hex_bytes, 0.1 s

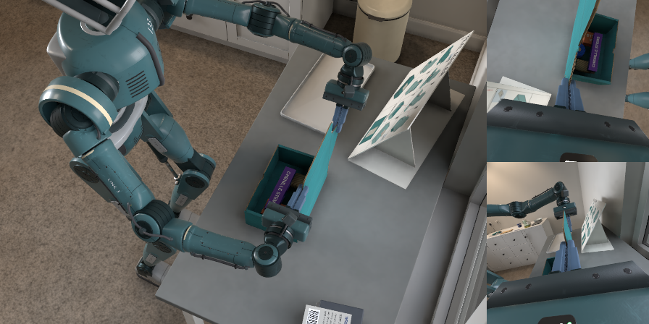R 74 1285 770, 43 5 90, 90 2 -43, 2. L 184 1352 1012, -23 84 -50, -90 0 43, 2. Base. Camera 2322, -5 83 56, 100 5 0

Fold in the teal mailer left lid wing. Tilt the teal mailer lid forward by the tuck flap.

8037F68078058047BFFFF800800800800800800FF5800800800
